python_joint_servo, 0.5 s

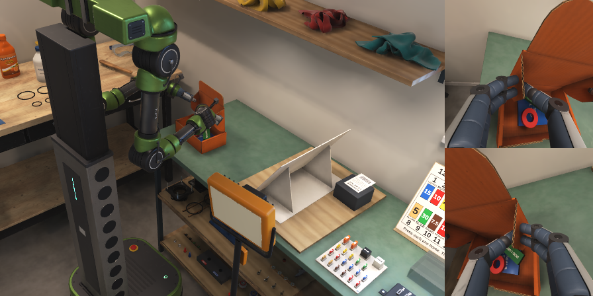R joints -7 -17 112 60 -48 61, 529 -86 167, 79 14 -60, 0 -97 -23, 0, tips 0 -8 145, 12 9 146, -12 8 146. L joints 4 -8 105 68 -73 50, 556 106 169, 73 -33 -60, -24 -94 23, 0, tips 0 8 145, 12 -8 146, -12 -8 145. Torso joints 797. Base. Camera -791 -1330 1315, 60 54 -59, 70 -72 5
right.servo_j([-0.130, -0.291, 1.961, 1.041, -0.845, 1.072])
right.gripper.move(0.000)
right.move_thumb(0.000, -0.008, 0.145)
right.move_index(0.012, 0.009, 0.146)
right.move_middle(-0.012, 0.008, 0.146)
left.servo_j([0.077, -0.140, 1.836, 1.192, -1.271, 0.871])
left.gripper.move(0.000)
left.move_thumb(0.000, 0.008, 0.145)
left.move_index(0.012, -0.008, 0.146)
left.move_middle(-0.012, -0.008, 0.145)
torso.move(0.797)
base.move(0.000, 0.000, 0.000)

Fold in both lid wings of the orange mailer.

right.servo_j([-0.116, -0.398, 1.749, 1.626, -0.769, 0.163])
right.move_thumb(0.000, -0.001, 0.141)
right.move_index(0.012, 0.004, 0.143)
right.move_middle(-0.012, 0.000, 0.143)
left.servo_j([0.178, -0.234, 1.630, 1.491, -1.309, 0.205])
left.move_thumb(0.000, 0.000, 0.141)
left.move_index(0.012, -0.001, 0.144)
left.move_middle(-0.012, -0.001, 0.143)
